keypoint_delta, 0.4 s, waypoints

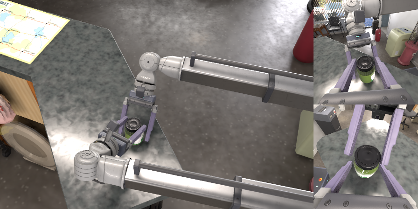R -58 904 540, -21 70 -68, -95 0 30, 80. L -56 841 535, 44 44 79, 88 0 -48, 55. Camera 2016, 1 81 59, 100 -2 0

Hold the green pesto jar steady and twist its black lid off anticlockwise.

R500500500446500517555500483 L500500500486499508514499493
